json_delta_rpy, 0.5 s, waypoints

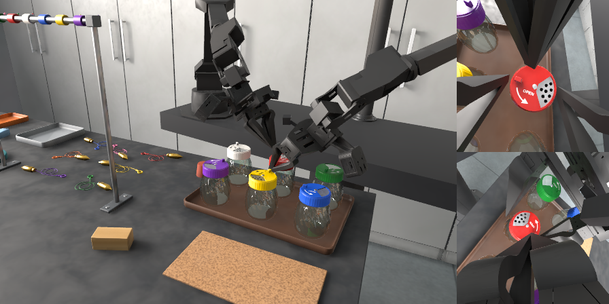R 402 -34 118, 1 58 -81, 51 69 50, 0. L 389 -8 76, -5 -58 -81, -100 8 1, 66. Camera 971 263 363, -75 -53 -39, -58 81 2

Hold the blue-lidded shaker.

{"right": {"position": {"x": 9.3, "y": -6.2, "z": 14.6}, "rotation": {"roll": 4.4, "pitch": 2.5, "yaw": -10.3}}, "left": {"position": {"x": 2.1, "y": 4.9, "z": 16.9}, "rotation": {"roll": 0.0, "pitch": -0.1, "yaw": 0.0}}}
